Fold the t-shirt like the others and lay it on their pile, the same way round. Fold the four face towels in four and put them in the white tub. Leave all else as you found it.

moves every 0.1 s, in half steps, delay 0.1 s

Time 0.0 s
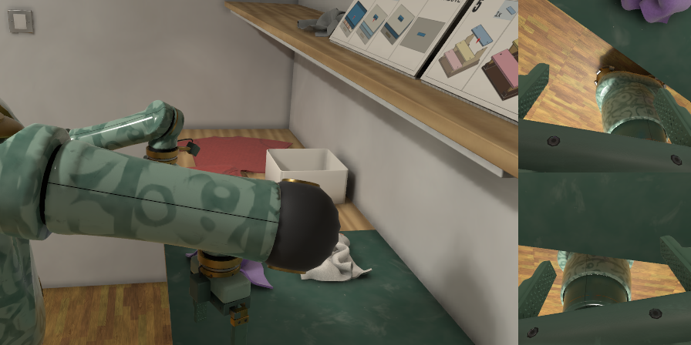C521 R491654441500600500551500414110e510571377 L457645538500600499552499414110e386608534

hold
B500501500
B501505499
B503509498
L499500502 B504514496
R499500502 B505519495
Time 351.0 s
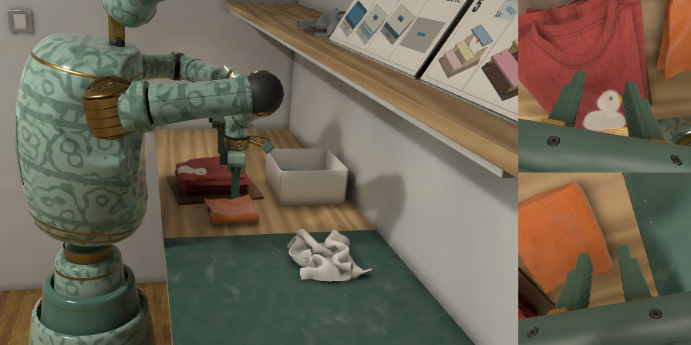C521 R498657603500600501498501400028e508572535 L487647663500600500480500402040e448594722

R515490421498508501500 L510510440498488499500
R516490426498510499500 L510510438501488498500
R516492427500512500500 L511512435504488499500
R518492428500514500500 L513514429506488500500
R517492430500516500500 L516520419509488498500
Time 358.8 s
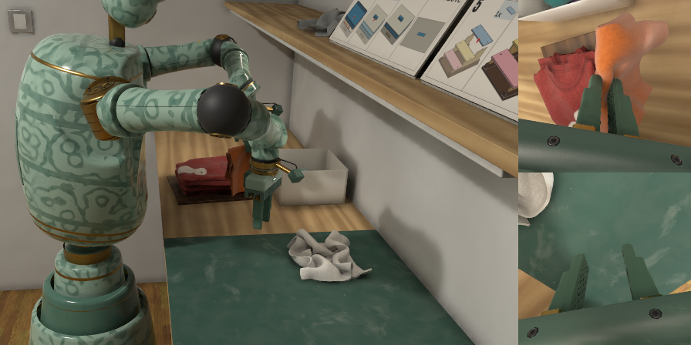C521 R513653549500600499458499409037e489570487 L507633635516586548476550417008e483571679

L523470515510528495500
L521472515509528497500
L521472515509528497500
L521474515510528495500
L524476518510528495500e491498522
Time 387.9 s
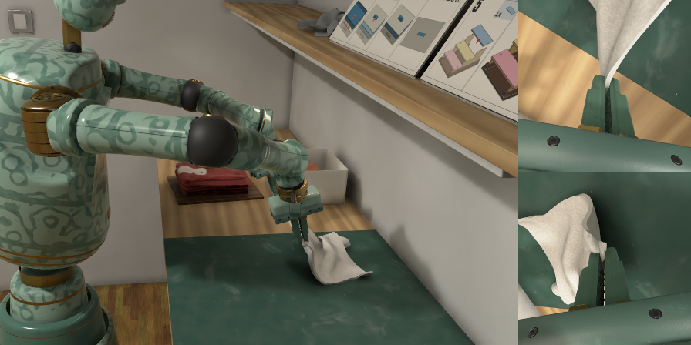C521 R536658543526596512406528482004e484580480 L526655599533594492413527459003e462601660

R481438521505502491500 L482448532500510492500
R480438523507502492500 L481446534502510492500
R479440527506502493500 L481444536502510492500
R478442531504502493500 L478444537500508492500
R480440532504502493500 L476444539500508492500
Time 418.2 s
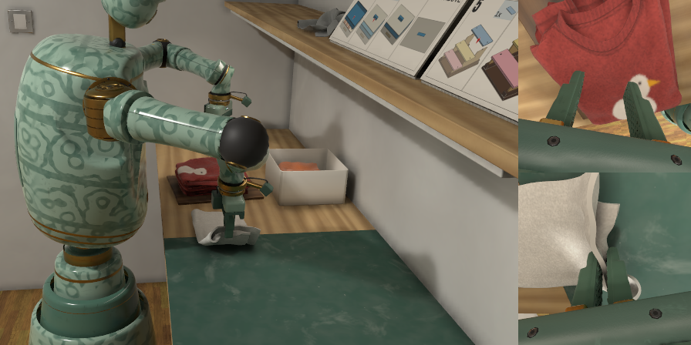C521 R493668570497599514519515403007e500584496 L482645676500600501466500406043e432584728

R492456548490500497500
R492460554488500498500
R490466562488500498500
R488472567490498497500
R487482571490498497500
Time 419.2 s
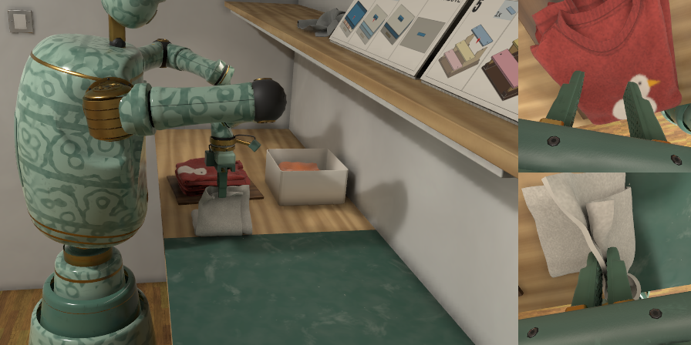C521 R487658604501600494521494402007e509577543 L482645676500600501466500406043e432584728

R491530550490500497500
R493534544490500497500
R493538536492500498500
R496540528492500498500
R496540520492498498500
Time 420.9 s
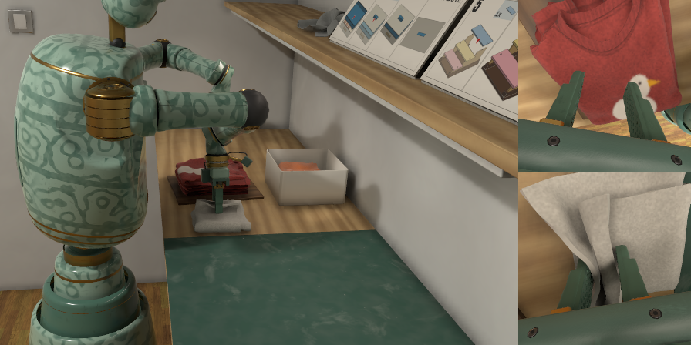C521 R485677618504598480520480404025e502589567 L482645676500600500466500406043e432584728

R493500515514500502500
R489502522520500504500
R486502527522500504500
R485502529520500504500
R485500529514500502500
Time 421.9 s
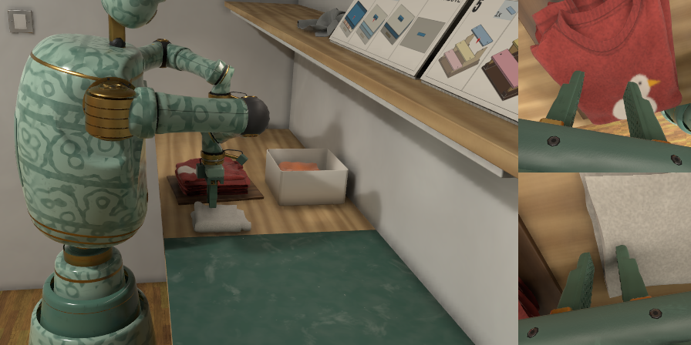C521 R480675628500600500520500402025e503591565 L482645676500600500466500406043e432584728

R503444478
R504442466
R503464476
R501486490
hold
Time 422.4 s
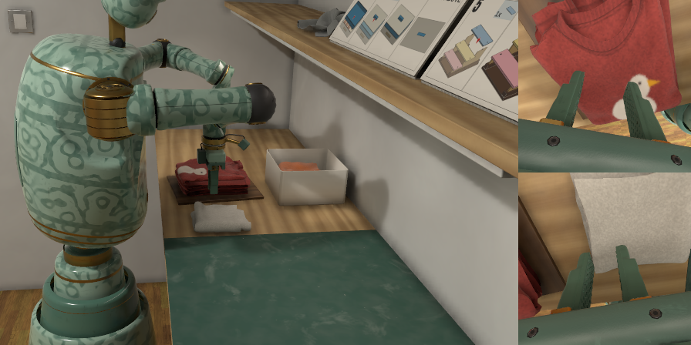C521 R481663623500600500520500402025e505583559 L482645676500600500466500406043e431584728

hold
R503498482500502500500 L499498489500498500500
R509494463500504500504 L499500477500496500500
R515490442500506500500e515494444 L499500460500492500500
R519488429500508500503e515492429 L500502450500490500500
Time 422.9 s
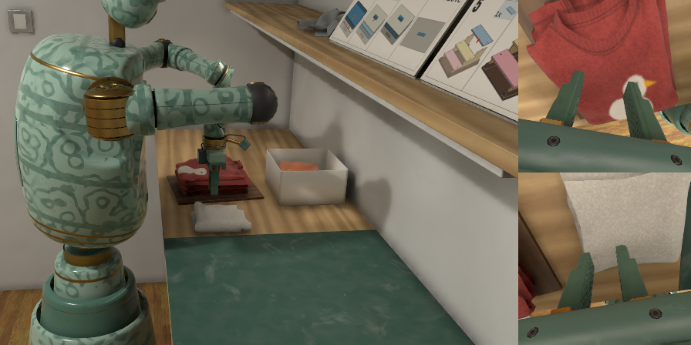C521 R482662618500600500518500402029e507582552 L482645673500600500468500405043e435584727

R520488420500510500500e512488418 L502504444500490500500
R522486415498512499500e509486415 L501504440500490500500
R522486415498512499500e503484413 L501506435498488499500
R522488415499512502505 L501508434498488499500
R522486419499512502500 L502510432498488499500
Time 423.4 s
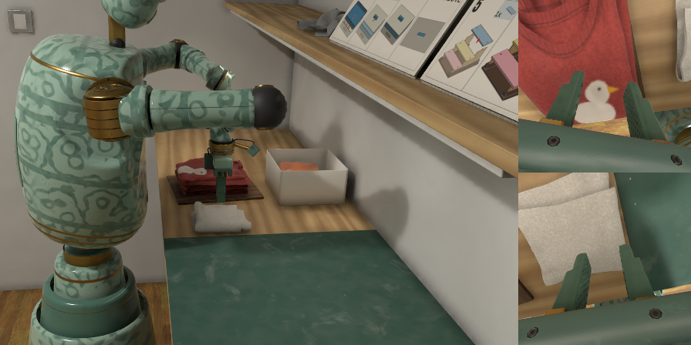C521 R488659596500600500509500400037e509578529 L483647658500600500478500402043e450583720

R522488419498512499503 L502512430500488500500
R522488421498512499500 L504512430500488500500
R521488423498512499504 L504512430499488498500
R521488425498512499500 L504512426502488499500
R521488425500510500504 L505514422506488500500
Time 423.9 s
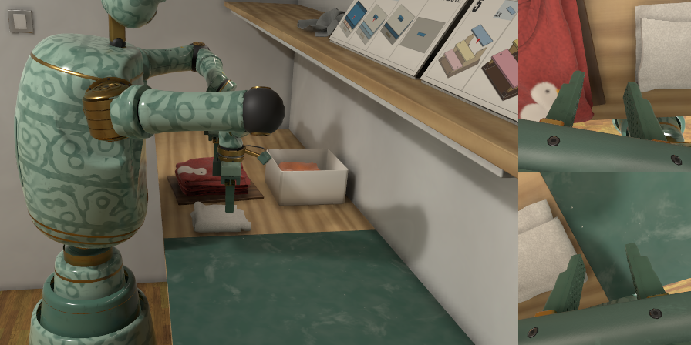C521 R495656575500600500497500400044e504575506 L484650639500600501489501401043e468583706

R521488425499510502500 L508518412509490498500
R521486425498512501504 L508524404511490499500
R522488427498512499500 L509528400513488500500
R521488429500510500504 L509532402511488499500e548514377
R520488433500510500500 L507534408511488499500e534522387
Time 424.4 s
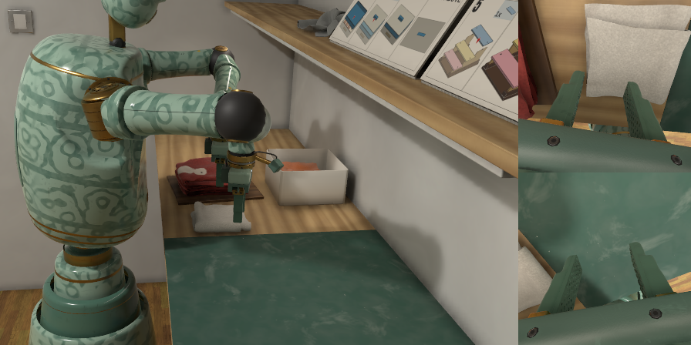C521 R501652555500600500487500401056e492573485 L486657615499599511500511401043e485583675

R518490439498510499504 L507538421511488499500
R517492444498510499500 L506544439511488499500
R517494451498510499500 L505548456511488499500
R514496460498510499500 L501554475
R512498468498508499500 L500558492502498499500
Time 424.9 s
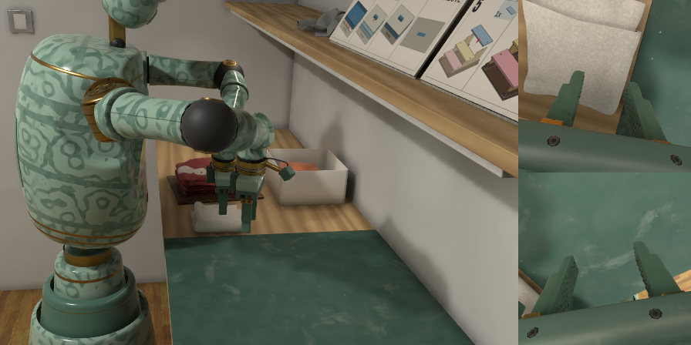C521 R506650540500600500478500402060e481574474 L488668597497597522511522403043e488590653

R508498480500506500500 L500556500
R504500487500504500500 L499544502
L499526502
R501500498
hold
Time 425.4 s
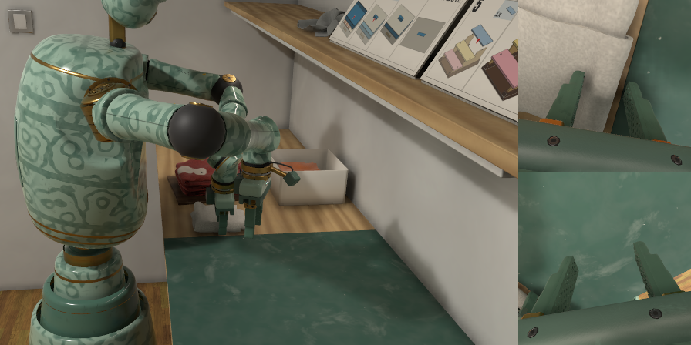C521 R508650536500600500474500403060e479575472 L488680597498597523511523403043e487597651

hold
hold
hold
L501498502
hold
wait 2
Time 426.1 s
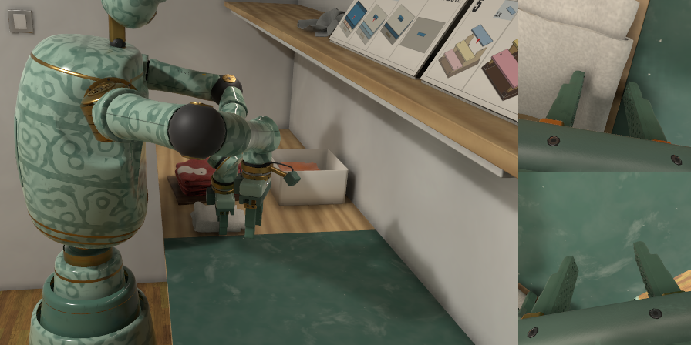C521 R508650536500600500474500403060e479575472 L488679597498597522511522403043e488597652

L500502500
L500504500
L500504500
L500504500500498500500
L499504502
L499504502
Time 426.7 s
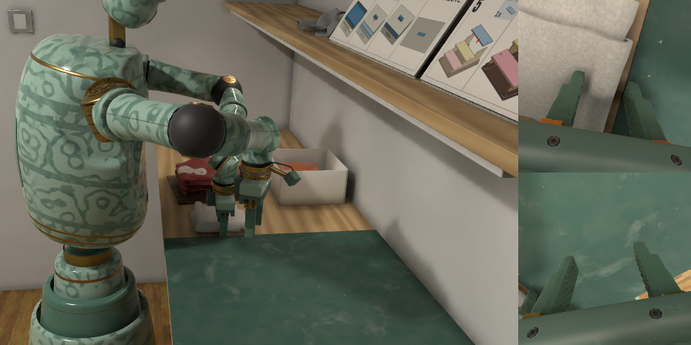C521 R508650536500600500474500403060e479575472 L488680597497597522512523403043e487598651

L500504500
L498504499
hold
hold
L500502500
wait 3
L499504502502500501500
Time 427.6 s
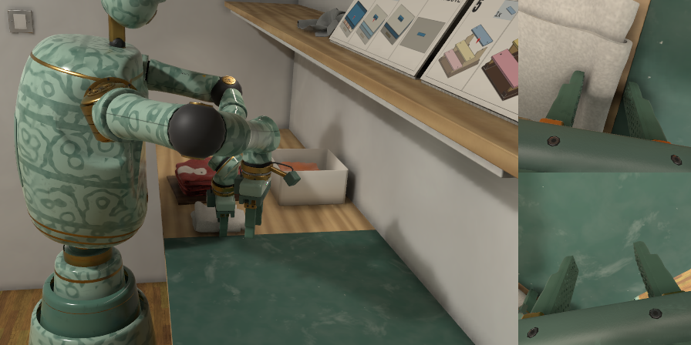C521 R508650536500600500474500403060e479575472 L488681597497597523512523403043e487598651

L499504502504500501500
L499504502504500501500
L499504502504500499494
L498504506
L498504508502500501494
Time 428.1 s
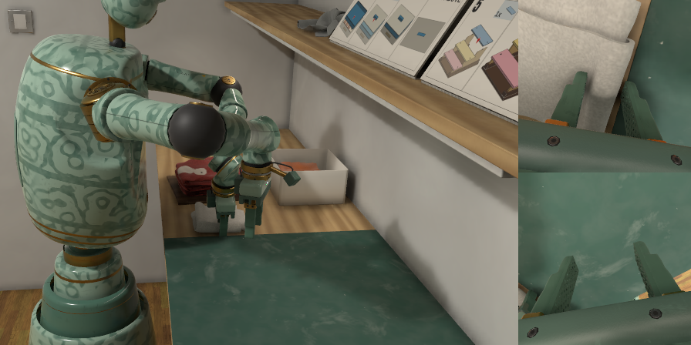C521 R508651536500600500474500403060e479575472 L488681597497597526512526404037e487597649

L498502508502502501500
L498502506504502501493
L498502508
L498504508502500501495
L500504508504500499500
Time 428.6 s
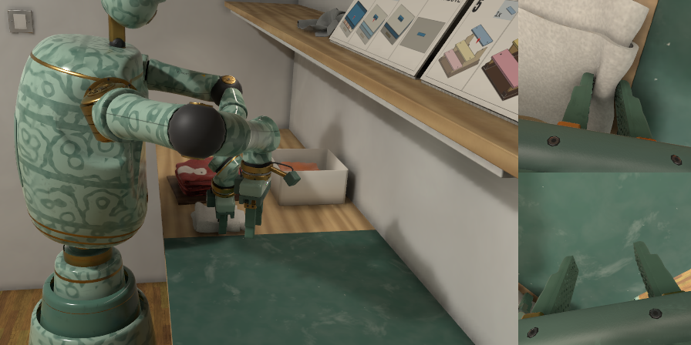C521 R508650536500600500474500403060e479575472 L488681599496596528511528405021e487597649

L498502508504500499494
L498502508504500501500
L498504508506500502491
L500504508508500500491
L498504508508500500500
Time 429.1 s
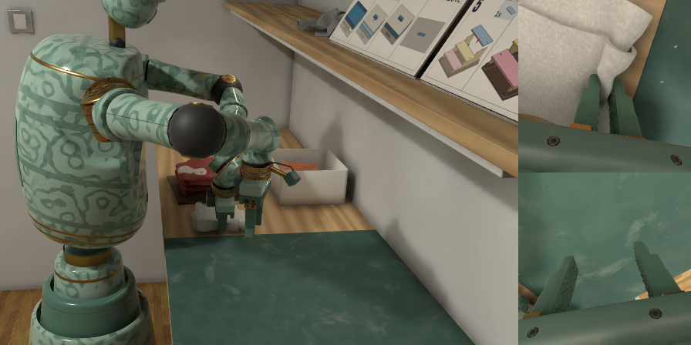C521 R508650536500600500474500403060e479575472 L488680600496594533511533406011e487596647

L498504508
L498504506504500501494
hold
L499504504500500500495
L499504504500500500495
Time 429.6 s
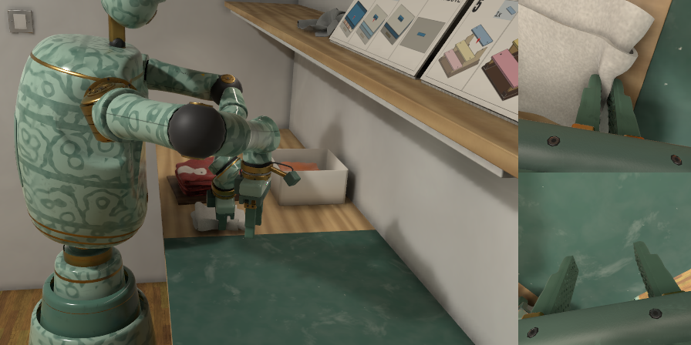C521 R508650536500600500474500403060e479575472 L488680601496593536511536407009e487595646

L497506503500498500495
L498506501
L498504501500500500500
hold
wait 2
L498490506
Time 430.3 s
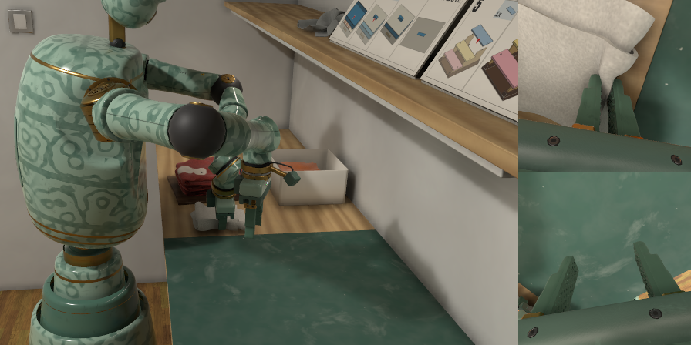C521 R508650536500600500474500403060e479575472 L488680601496593536511536407009e487595646

L497476510
L498460514500500500500
L497446516502502501500
L498436520
L499432523504502501500
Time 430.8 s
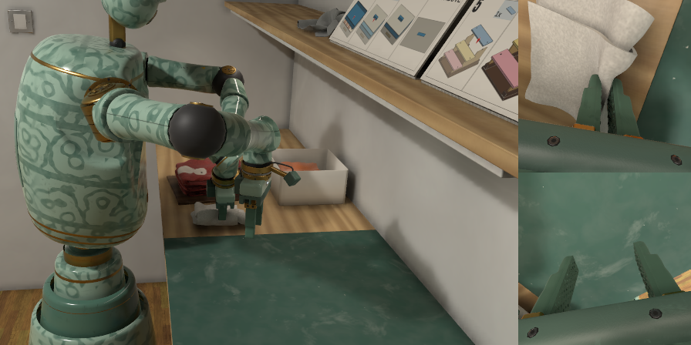C521 R508650536500600500474500403060e479575472 L487671604496593536510536407008e488586650

L505432526506506500500
L509432532508512500500e496448520
L516432536508516500500e494452527
L521434540510516501500e492452527
L526436539510516501500
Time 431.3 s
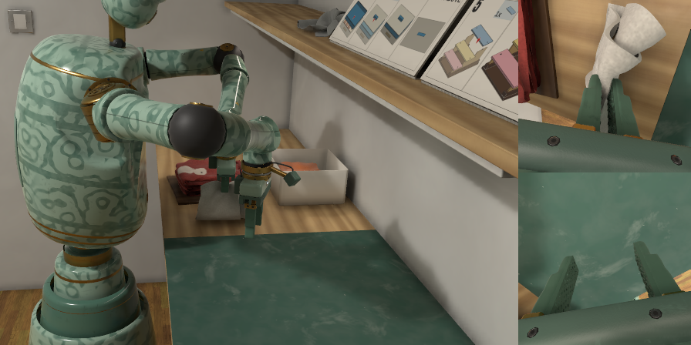C521 R508650536500600500474500403060e479575472 L490653612500592540502540408008e487571657

L528440540510518501500
L530446538511518499500
L527454535509520498500
L526460533509524498500
L528462531509526497500
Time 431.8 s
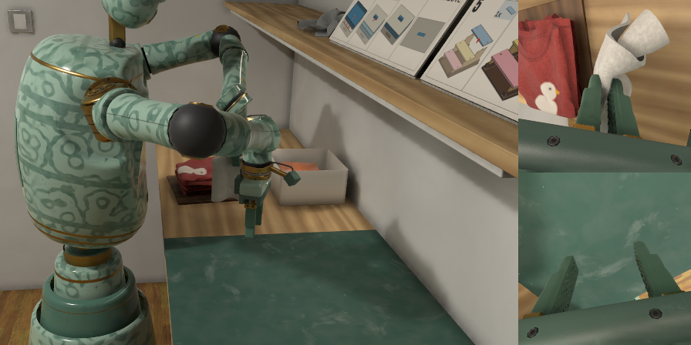C521 R508650536500600500474500403060e479575472 L498638622508588546487547413008e484562664

L527466529510528495500
L527466527510528495500e493494523
L526468525512528495500
L526470525512528495500
L528472525510528495500
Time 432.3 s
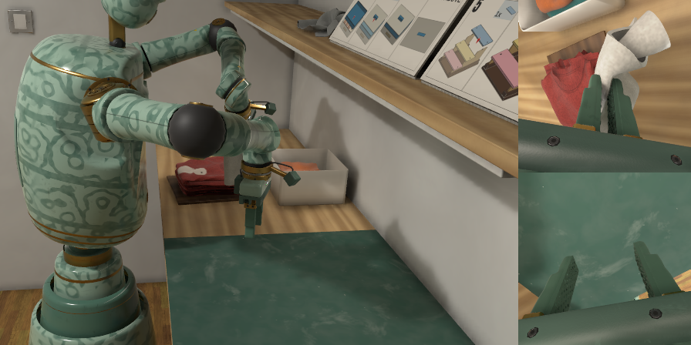C521 R508650536500600500474500403060e479575472 L505630630523583550468555423008e482559671

L528472525509528497500
L528474525509528497500
L530476526510530495500
L529480528510528495500
L531482530510528495500e491526543
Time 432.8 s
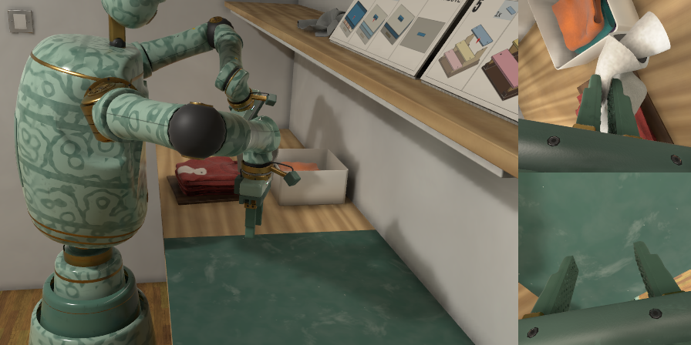C521 R508650536500600500474500403060e479575472 L513623637540578548452562438008e479561680

L533482531508528494500e489536551
L535484536508530494500
L536486540509528492500
L539488543507528492500
L542486548505528491500
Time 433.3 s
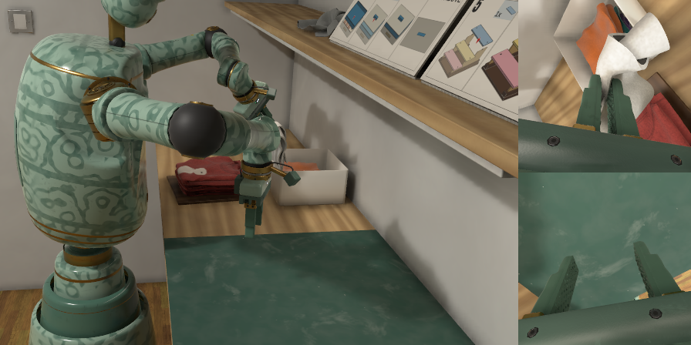C521 R508650536500600500474500403060e479575472 L522619646555573541442569456008e474572695

L543488553505528491500
L543490553507528490500
L545490553507530490500
L547492552505528491500
L548494550504524493500
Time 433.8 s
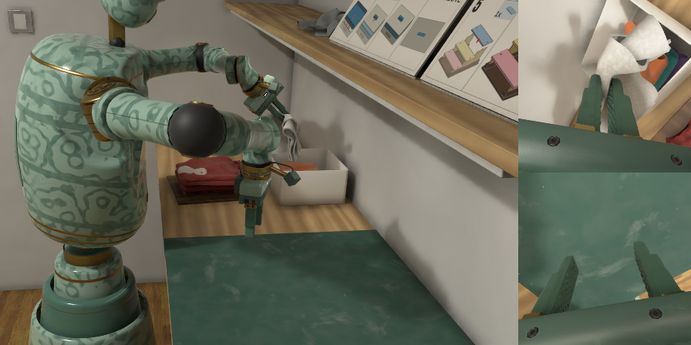C521 R508650536500600500474500403060e479575472 L534616660569567528438575475008e463585710

L551496547504522493500
L552498543502518494500
L551500540499516496500
L547498537499514496500
L537498530501510496500
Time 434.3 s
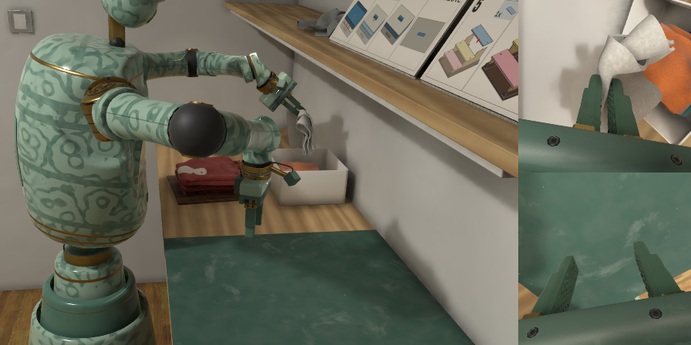C521 R508650536500600500474500403060e479575472 L548616672576563517438577486008e456589715

L528498519501508496500
L516500509
hold
hold
L499498498
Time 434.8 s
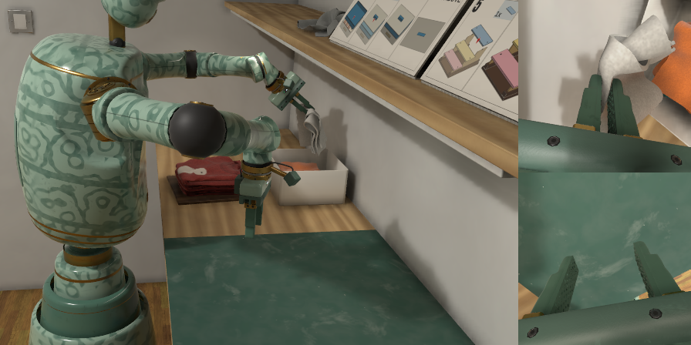C521 R508650536500600500474500403060e479575472 L553616676577562514439579489008e456590716

hold
L498498499502502501500
L498498499
hold
hold
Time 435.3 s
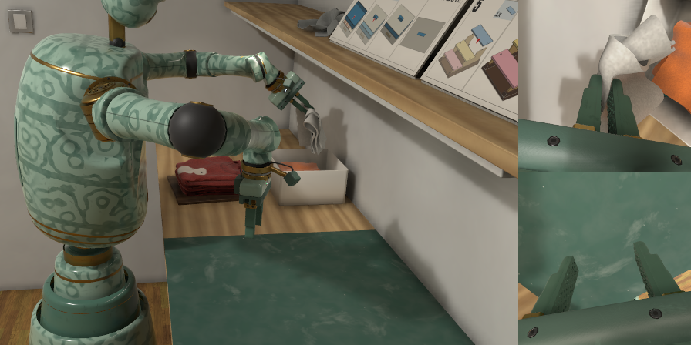C521 R508650536500600500474500403060e479575472 L553616676577562514439578489008e456590716

hold
hold
hold
hold
hold
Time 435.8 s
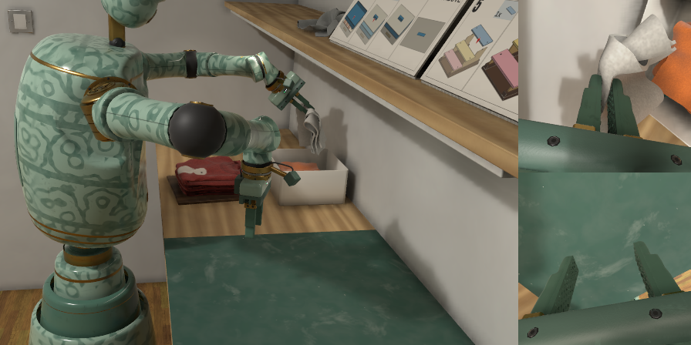C521 R508650536500600500474500403060e479575472 L553616676577562514439578489008e456590716

hold
hold
hold
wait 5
L506502500
L515508500501502504500
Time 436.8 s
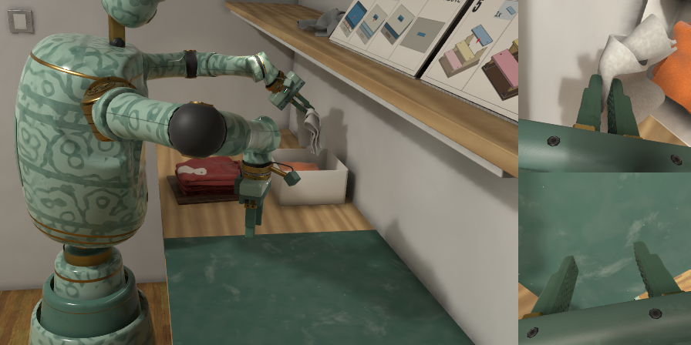C521 R508650536500600500474500403060e479575472 L553616676577562514439578489008e456590715

L524512503500502508500
L530514503499502510500
L534518504499502510500
L536520505500502513500
L540522506499500516500
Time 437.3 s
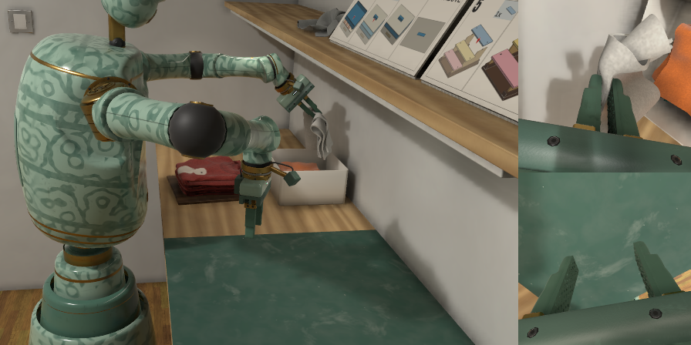C521 R508650536500600500474500403060e479575472 L561620677572568512432573489008e463590710

L542522506497500516500
L534524506497500518500
L520526504497500518500
L506534502499500518500
L496542501498500520500
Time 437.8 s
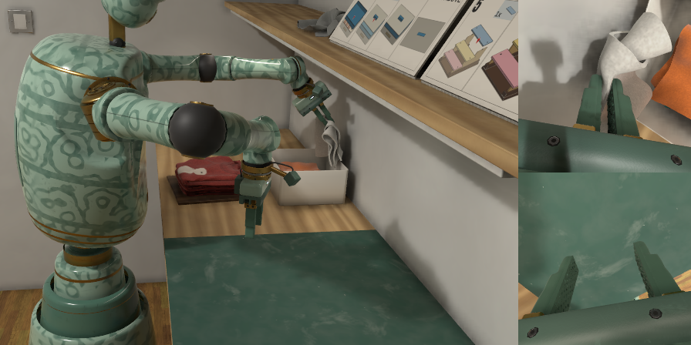C521 R508650536500600500474500403060e479575472 L570627678560579510422561487008e471591701

L482536497497500518500
L468524495497500516500
L454516492497500516500
L448514493497500516500
L450520493498500514500
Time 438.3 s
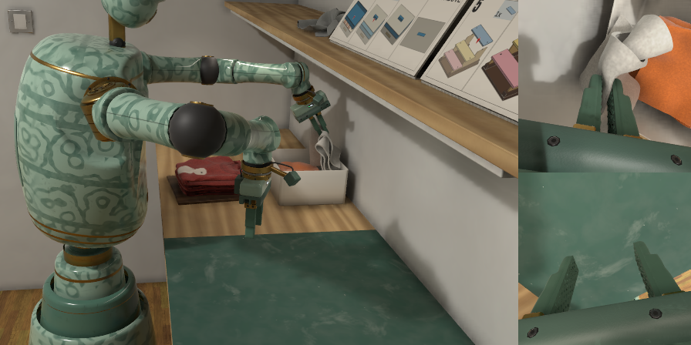C521 R508650536500600500474500403060e479575472 L563635677548587509414549486008e470592703

L456524493498500514500
L461528492497500516500
L462532493497500516500
L464536493498500514500
L466536496498500514500
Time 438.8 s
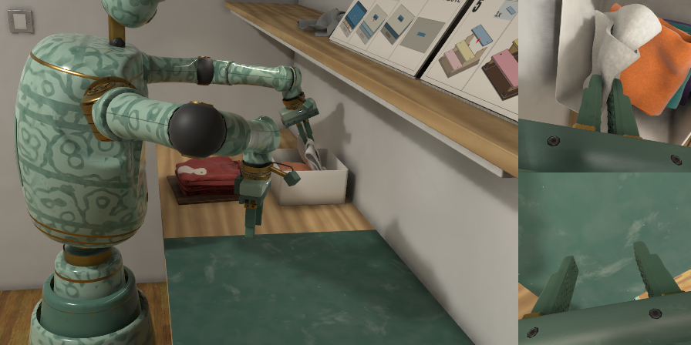C521 R508651536500600500474500403060e479575472 L552643675537593507409538485008e467594705

L468536495496500513500
L470536495496500513500
L470538495498500514500
L472538496498500514500e500506500
L473538494498500514500
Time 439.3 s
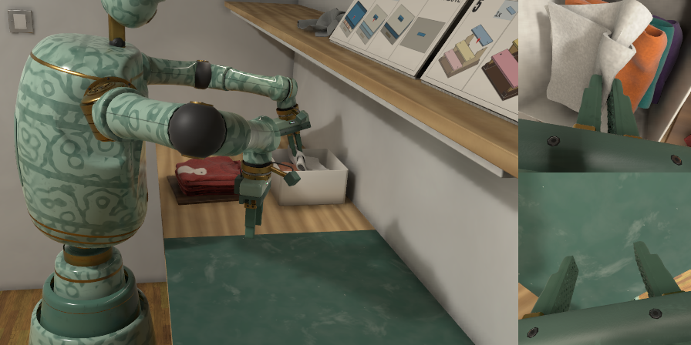C521 R508650536500600500474500403060e479575472 L544653674526596504405526484008e466597706

L476532497498500512500
L480524496499500510500
L486518498498500508500
L492510500498500506500
hold
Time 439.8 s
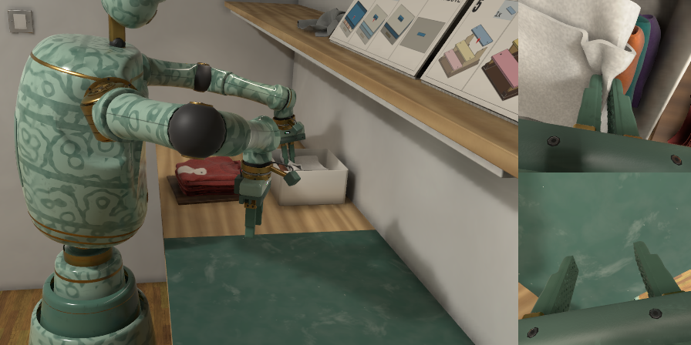C521 R508650536500600500474500403060e479575472 L539660673518598503403518484008e466599706

L498500499
hold
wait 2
L492500500499498504500
L485500500498498508510
L487500500499498510505
